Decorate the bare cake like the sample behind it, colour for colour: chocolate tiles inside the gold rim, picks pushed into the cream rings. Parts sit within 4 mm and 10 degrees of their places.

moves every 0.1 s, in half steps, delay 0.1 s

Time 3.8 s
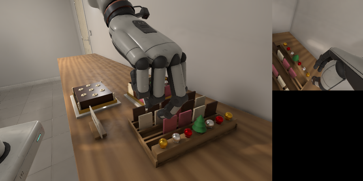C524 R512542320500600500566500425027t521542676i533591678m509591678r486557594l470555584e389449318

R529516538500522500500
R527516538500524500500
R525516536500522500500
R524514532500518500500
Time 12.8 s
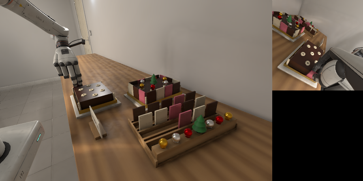C524 R418561422502600496545496411004t521552677i534576679m509578678r486560580l469559572e385458357

R500496498t500498500i500503500m500503500
R500474498t500494500i500507500m500507500r500499502l500499502
R504450496i500509500m500507500r500496504
R523434488t501497500r500498508l501497507
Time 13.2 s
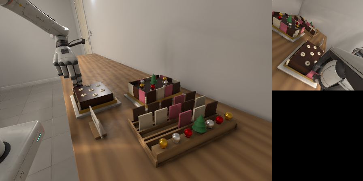C524 R418557422502600496545496411013t521548677i534581678m509583678r486560581l469558573e385457355

R550432476i500504500r500499506l501498505
R575450464m500501500r500500505
R592474455500502500500r500500503l501498504
R598494452r500500503
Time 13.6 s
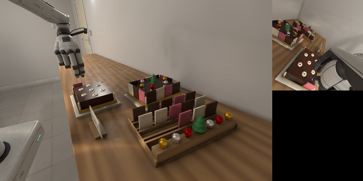C524 R428546417502600497545496411019t521546677i534586678m509586678r486557588l469556579e387455350

R598502452r500500503l501499503
R598504452500502500500r500500503l501500502
R598504452r500500503l500501502
R598504452
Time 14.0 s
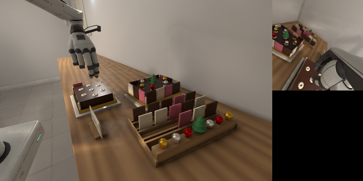C524 R452545406500600498543498410019t521546677i534586678m509586678r486557592l470554583e393454344

R600504452l500501501
R600504452
R598504452500502498500
R598504452
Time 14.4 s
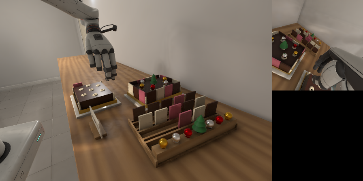C524 R471546397500600497543498410019t521546677i534586678m509586678r486557594l470555584e398454344

R598504450
R598504452
R598504452
R600504452502502496500
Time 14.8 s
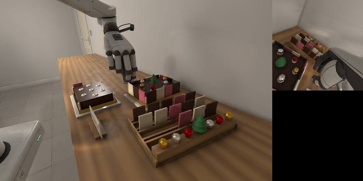C524 R495547386500600498543498410019t521546677i534586678m509586678r486557594l470555584e408458344

R598504450
R598504450
R598504452500500498500
R598506452
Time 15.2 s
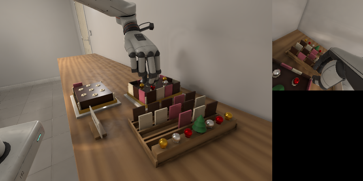C524 R516548376500600499542499409019t522546677i534586678m509586678r486557594l470555584e419463344

R596506453
R596504451
R596504451500502498500
R596506451502502498500
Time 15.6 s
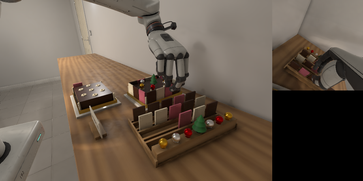C524 R535549367499600499542499409019t522546677i534586678m509586678r486557594l470555584e429469345

R596508453
R592510455
R579516460
R559524471
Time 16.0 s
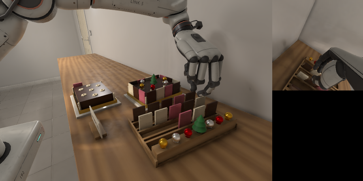C524 R558551356498600500541500409019t522546677i534586678m509586678r486557594l470555584e447486344

R535530483
R515520493500502496500
hold
R500496500500500498500
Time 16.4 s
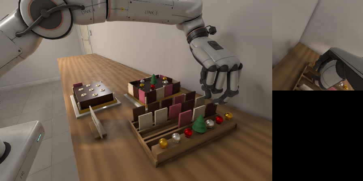C524 R565556353499600500540500408019t522546677i534586678m509586678r486557594l470555584e451491344

hold
hold
hold
hold
R496498500
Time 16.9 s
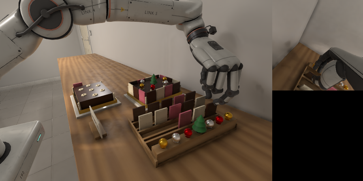C524 R565556353500600500540500408019t522546677i534586678m509586678r486557594l470555584e451491344

hold
hold
hold
R500514502t500503500i500496500m500497500
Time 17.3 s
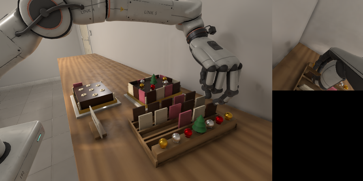C524 R565556353500600500540500408019t522546677i534586678m509586678r486557594l470555584e451490344

R500528504t500505500i500494500m500495500
R500526502i500494500m500495500
R500514498t500505500i500494500m500495500
R498506498t500504500i500494500m500495500
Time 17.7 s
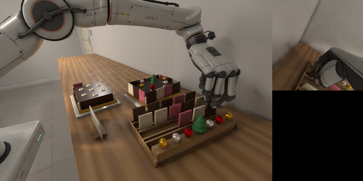C524 R565561354500600500540500408009t522550677i534581678m509582678r486557594l470555584e451492344

Rt500504500i500493500m500495500
Rt500502500i500497499m500495500
Rt500502499i499497499m500499499
Rt500507498i499497499m500499499r500500499l500500499
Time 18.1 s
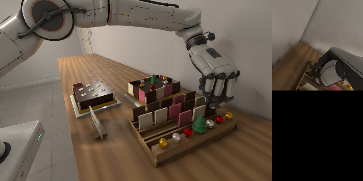C524 R565561354500600500540500408003t522552677i534576679m509577678r486557594l470555584e451492344

R498494498t501511497i498495498m500498498r500500496l501500496
R498468498t501511497i498494498m500496498l501501496
R498440498t501511497i498493498m500495498r500500496l501501496
R496436500500506500500i499493498r500500496l501501496
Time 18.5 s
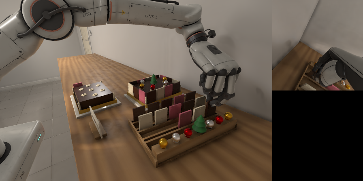C524 R565557353500600500540500408002t521554677i534576679m509577678r486557590l470556581e451491344

R492448501500512500500r500500496
R492456501500516500500r500501496l500501497
R492452499500516500500r500501496l500501497
R469456506500520502500
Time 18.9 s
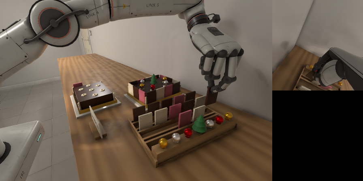C524 R564545354501600500531500405001t521554677i534575679m509577678r486558585l470557577e453495345

R434458517500530502500r499501496l500501497
R410466525500536502500
R398482526500536502500
R394498526500538502500r500502498l500501499
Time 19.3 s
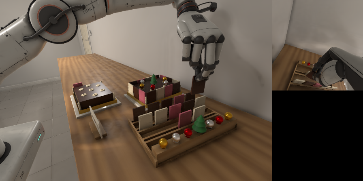C524 R548537359501600500506500400001t521554677i534575679m509577678r486559581l469558573e447489348

R394504526500538504500
R393504528500538504500
R395504532500538504500
R397504536500536504500
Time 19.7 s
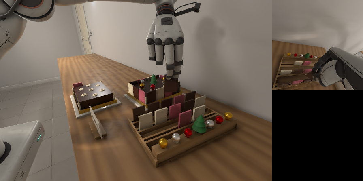C524 R528537365502600501481501402001t521554677i534575679m509577678r486560580l469559572e439479348

R399506538500538506500
R400504540500538506500
R404506543500538504500
R406506547500538504500
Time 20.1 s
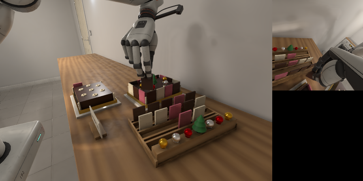C524 R507538374502600500454501411001t521554677i534575679m509577678r486560580l469559572e432473349

R406506551500536504500
R408506553500536504500
R411506555502538504500
R413506559502538504500
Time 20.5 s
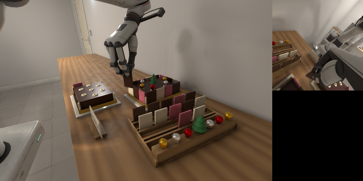C524 R488539386501600499431501427001t521554677i534575679m509577678r486560580l469559572e426469351

R419504556502534502500
R432504551502530502500
R447502540502524502500
R466502523502516504500
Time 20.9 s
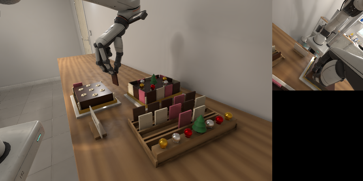C524 R471540399501600499415501448001t521554677i534575679m509577678r486560580l469559572e420467353

hold
hold
Rt502511497r499501499
hold
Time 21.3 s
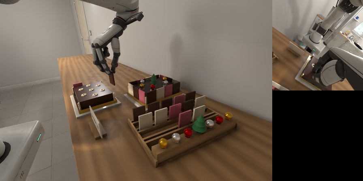C524 R469540401500600500413500450001t522554677i534575679m509577678r486561580l469559572e420467353

hold
R498498496
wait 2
R498502498
R492514497498504502500
R486530497494508506500
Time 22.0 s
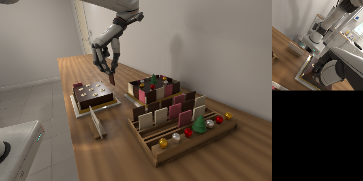C524 R469540400500600500413500450001t522554677i534575679m509577678r485561579l469559572e420467353

R490542497496506504500
R496548498t503511497m499494497
R498546494
R499544492
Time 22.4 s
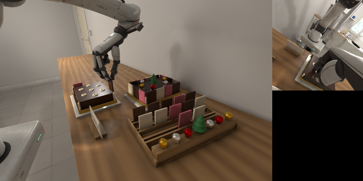C524 R468549400497600497411496454001t522554677i534575679m509577678r485561579l469559572e422468354

R499536492
R498530494
R498522494
R498512496
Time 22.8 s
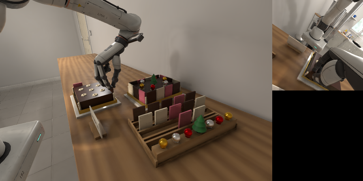C524 R468559399497600497412496454001t522554677i534576679m509577678r485561579l469559572e423469355

hold
hold
hold
hold
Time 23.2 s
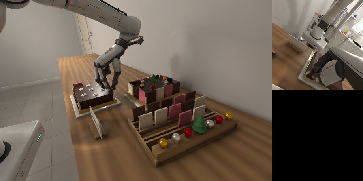C524 R468560399497600497412496454001t522554677i534576679m509577678r485561579l469559572e423469355

R498502498t501505499i499497499m500497499
Rt500501500i500499500m500499500
R498502498t500499500i500501500m500501500
Rt500499500i500502500m500502500
Rt500498500i500503500m500503500
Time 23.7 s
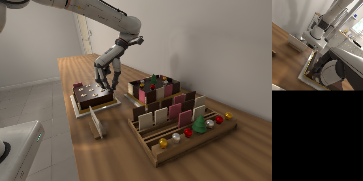C524 R468561399497600497412496454003t522552677i535576679m509578678r485561579l469559572e423469355

R500494496t500497500i500503500m500503500
R500474496500498500500t500492500i500512500m500508500r500500504l501498503
R507452493500492500500t500495499i499509499r500498505l501497505
R528448480500480500500i499506499m500505500r500497510l501497508
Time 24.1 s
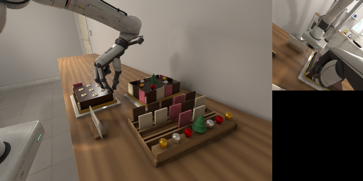C524 R468559399497600497412496453012t522549677i534581679m509582678r485561580l469559573e423469355

R551456466500470500500l500499505
R566470457500464500500r500500505l500500504
R572486454500464498500r500500503l501500502
R574496452500464498500r500500503l501500502
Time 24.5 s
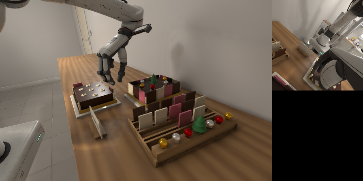C524 R478549393498600498423497436020t522546676i533587678m509587678r485558590l469556580e424470354

R574500452498462498500l501500502
R574500452498462498500r500499502l501500502
R574500452500464498500
R574500450500464498500l501499502
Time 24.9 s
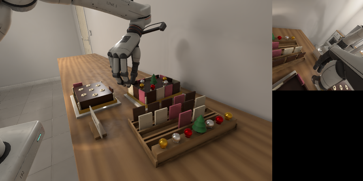C524 R494549383498600498444498417020t522546676i533587678m509587678r486558593l469556583e428472353

R574502452500462498500
R576500452500462496500l500500501
R574500452500462496500
R574500450500462498500
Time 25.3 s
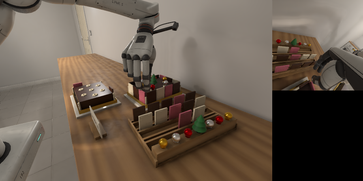C524 R510550373499600499469498405020t522546676i533587678m509587678r486557594l470555585e431473350

R574500452500464498500
R576500452500464496500
R576500452500462496500
R574500452502462496500
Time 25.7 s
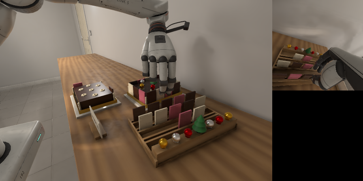C524 R527550362499600499497499400020t522546676i533587678m509587678r486557594l470556585e434474347

R576500452502462496500
R574504452500464496500
R568512455500466498500
R551520466500472498500
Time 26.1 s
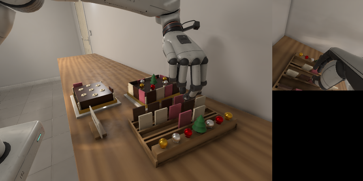C524 R543551352499600500525500403020t522546676i533587678m509587678r486557594l470556585e437474342

R532526478502478496500
R515516489
R504504496
hold
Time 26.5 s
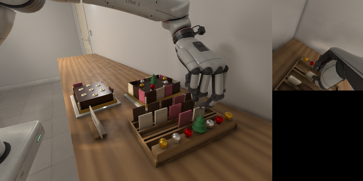C524 R551555347499600500540501408020t522546676i533587678m509587678r486557594l470556585e439475339

hold
R498516498t500502500i500497500m500497500
R498532500t500504500i500495500m500495500
R500530500i500495500m500494500
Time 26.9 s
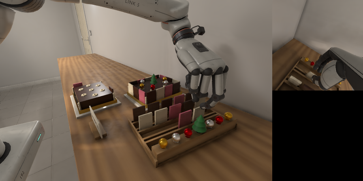C524 R551558347500600500540500408018t522547676i533586678m509586678r486557594l470556585e439475339

R500516500t500504500i500495500m500494500
R498506498t500503500i500495500m500494500
Rt499503501i500495500m500494500
Rt499503501i500494500m500494500
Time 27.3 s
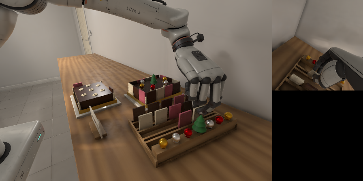C524 R552562347500600500540500408007t522551676i534580678m509579678r486557594l470556585e440476339

Rt500502500i500495500m500499500
R498498500t501504498i500499499m500498498l501500499
R498494500t501508496i499499498m499497497r500501497l501500497
R498468500t501511496i499498498m499495497r500500496l501501496
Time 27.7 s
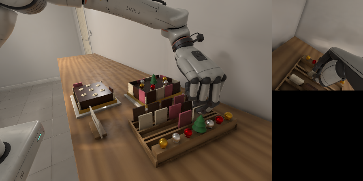C524 R552562347500600500540500408003t521551677i534576679m509576679r486557594l470556585e440475339

R498436500500502500500i499496499r500500496
R492410501500514500500t501509498i499496499r500500496l501501496
R481406507500528500500t501508498r500500496
R454424518500534500500r500501496l501501497
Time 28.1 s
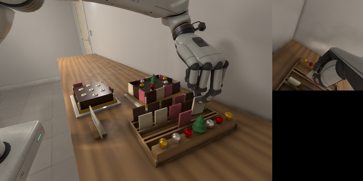C524 R551550348500600500536500407002t522553676i534577678m509576678r486557589l470557580e439474339

R425450530500536502500r500501496l500501497
R407474539498536502500
R400490542498538502500r500501496l500501497
R400502542500538504500
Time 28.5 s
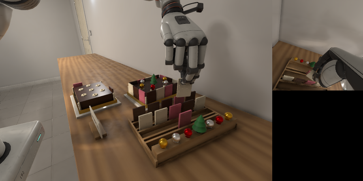C524 R534537355502600500506500400002t522553676i533577678m509576678r486558584l470558576e433470343

R400504544500538504500r500501497l500501497
R402504546500538504500r499502498
R404504549500538504500
R406504553500538504500
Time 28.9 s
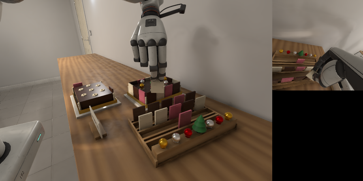C524 R516538364502600500481500402002t522553676i533577678m509576678r486559581l469559573e428468345

R407506555502538504500r500502499l500500499
R411506559502536506500
R415504561500536504500
R417506566500538504500
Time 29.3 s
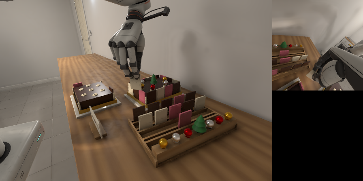C524 R494538378501600500452500412002t522553676i533577678m509576678r486561580l468559572e422466349

R416506570502538504500
R422504572502538502500
R424504574502538502500
R428506575502536502500
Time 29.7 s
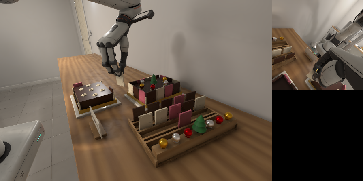C524 R479539392501600499431500427002t522553676i533577678m509576678r486561579l468559572e421467352

R434506571502534502500
R449502556504528502500
R463500539504520502500
R478500520
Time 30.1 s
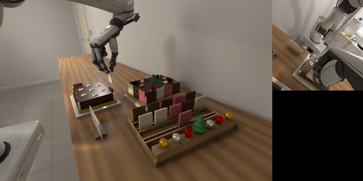C524 R466540408501600499416500446002t522553676i533577678m509576678r486561579l468559572e419468357

hold
R500498498502502502500
hold
hold
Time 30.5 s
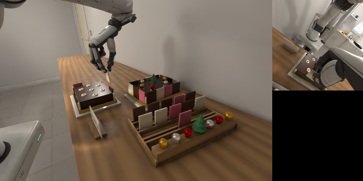C524 R463540411500600499413500450002t522553676i533577678m509576678r486561579l468559572e419468357

R496512500498494506500
R496528500493492509500
R498542500493494507500
R498548496
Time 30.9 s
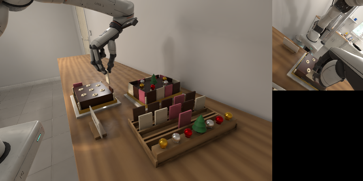C524 R462545411495600496415494447002t522553676i533577678m509576678r486561579l468559572e422472361

R498546494
R498542494
R498538496
R496532496
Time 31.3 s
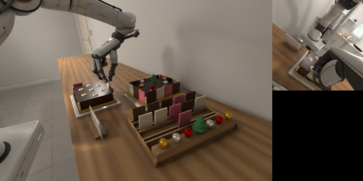C524 R462554410495600495416493447002t522553676i533577678m509576678r486561579l468559572e422473361

R498520496
R498510496
R498504498
hold
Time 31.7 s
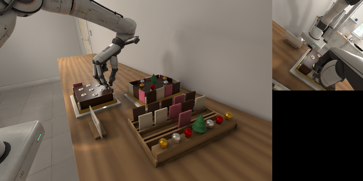C524 R462560410495600496415493447002t522553676i533577678m509576678r486561579l468559572e423474362

hold
hold
hold
R500500498t500506498m500497499
R500502498t500502500i500499500m500499500
